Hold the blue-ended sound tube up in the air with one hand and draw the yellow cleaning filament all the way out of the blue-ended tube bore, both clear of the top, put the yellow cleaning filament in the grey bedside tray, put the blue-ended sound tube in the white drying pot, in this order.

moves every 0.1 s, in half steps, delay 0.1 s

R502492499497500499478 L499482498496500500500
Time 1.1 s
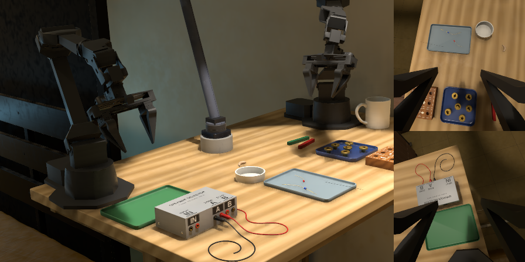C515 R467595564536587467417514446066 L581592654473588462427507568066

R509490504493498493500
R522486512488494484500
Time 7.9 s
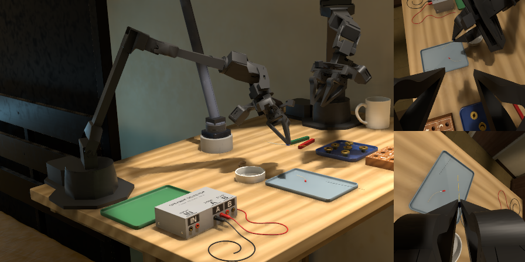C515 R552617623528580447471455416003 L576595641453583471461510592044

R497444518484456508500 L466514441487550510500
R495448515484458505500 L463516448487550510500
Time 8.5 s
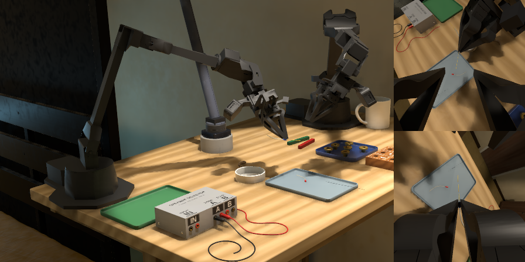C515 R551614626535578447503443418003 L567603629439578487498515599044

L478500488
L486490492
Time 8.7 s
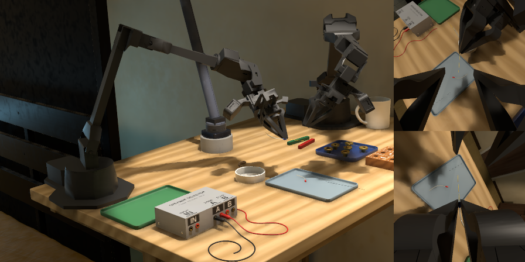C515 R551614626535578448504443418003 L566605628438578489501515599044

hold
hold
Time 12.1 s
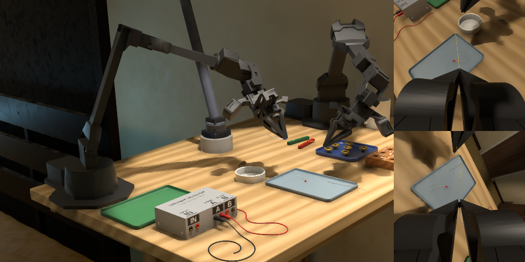C515 R551614626535578448505443418003 L579619626436576490503515599000

L520492495
hold
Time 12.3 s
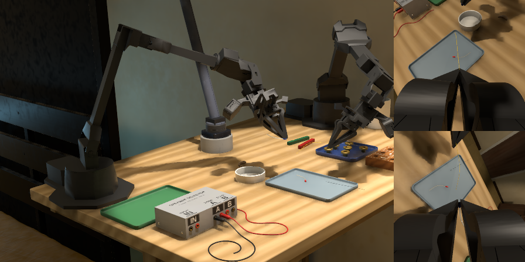C515 R551614626535578448505443418003 L581620626436576490503515599000

hold
L503484493
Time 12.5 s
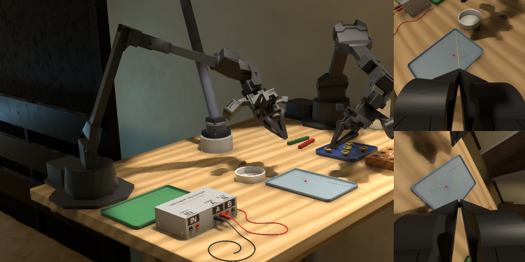C515 R551614626535578448505443418003 L582620626436576491503514599000

R501460502
R495464503509502488500
R483468506518506484500
R465476512532510480500
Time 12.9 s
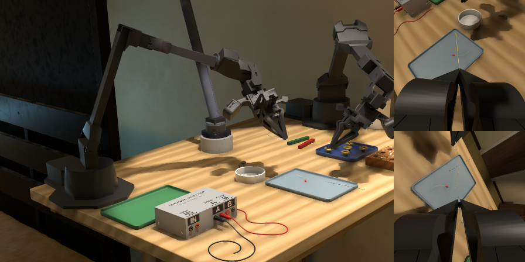C515 R551614626535578448505443418003 L582620626436576491503514599000

R450482514542514477500 L500482493496498500500
R439486519548516475500 L488468496494494499500
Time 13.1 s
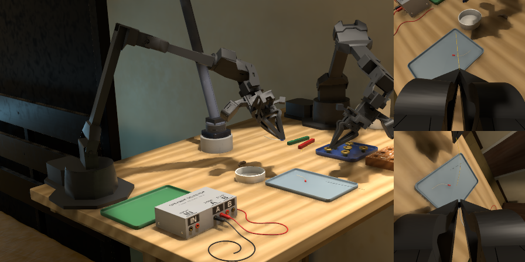C515 R549615627536580452501448415003 L582620626436576491503514599000

R434488522550518474500 L472456496495486496500
R431494526550518474500 L449458496499478491500
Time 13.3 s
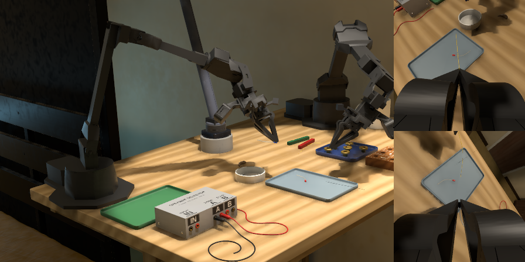C515 R544617629537584460495458409003 L582620626436576490502514599000

R433500525550518474500 L430460494503470486500
R442508519550518474500 L429486487507466484500
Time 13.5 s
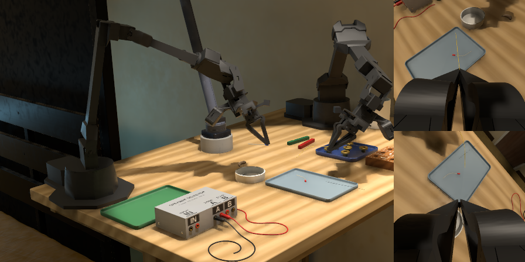C515 R539618631540586468489471405003 L580622626438578489497511599000

R453512515547518473500 L439518481509466485500
R470510509540514478500 L459526478508470486500
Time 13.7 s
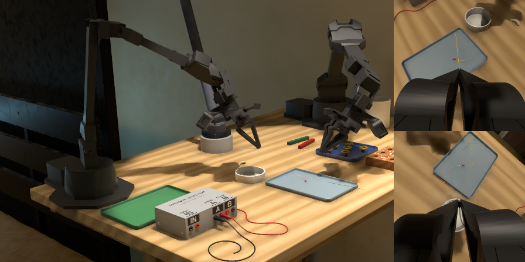C515 R532622633543588480482487403003 L573623625444582486485506599000

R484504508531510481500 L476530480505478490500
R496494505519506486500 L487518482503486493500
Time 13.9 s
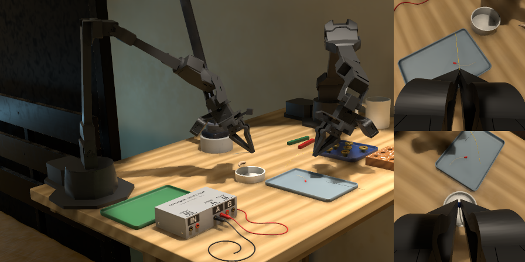C515 R530624633546588485478495403003 L570625624447584485479504598000

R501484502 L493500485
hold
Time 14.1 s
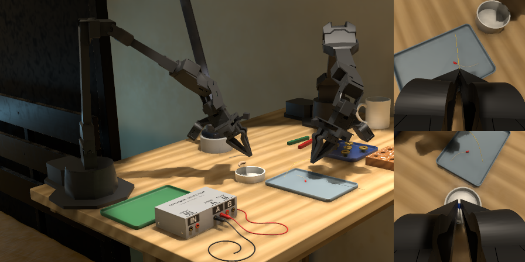C515 R529626634548587490476502403003 L569629624451586485474502597000

hold
L495486489
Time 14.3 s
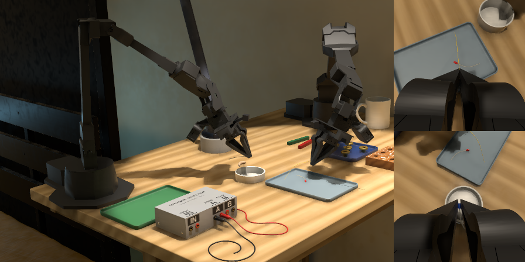C515 R529627634548587491475503403003 L569630623451586485474502596000

L496492486493498500500
L498506482494496499500
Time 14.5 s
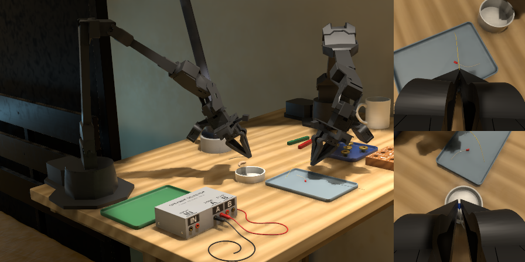C515 R529627634548587491475503403003 L569630623451586485474502596000

L503520477
L505530474500496500500
